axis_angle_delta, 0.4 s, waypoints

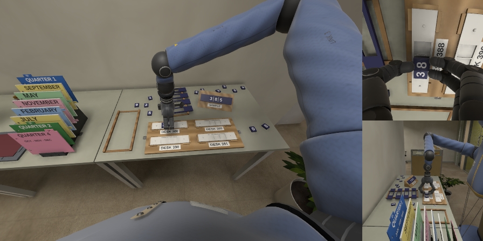R 589 74 40, -1 1 -100, -100 -9 1, 29, tips 0 -28 159, 15 23 160, -15 23 160. Base. Head 1 50. Camera 134 -2 607, 64 1 -76, 1 -100 0

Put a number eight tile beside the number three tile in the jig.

position: 0.1 0.1 -1.0; rotation: 0.14 0.11 -0.98 0.5; gripper: 1.4; thumb: 0.0 0.6 -0.3; index: 0.0 -0.6 -0.2; middle: 0.0 -0.4 -0.2
base: 0.0 0.0 0.0
